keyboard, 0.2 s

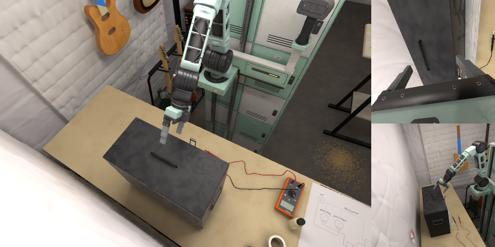R -108 694 387, -32 79 -53, 40 62 67, 110. Camera 2089, -7 84 53, 100 8 0

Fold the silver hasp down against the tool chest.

> d1 r2 i1
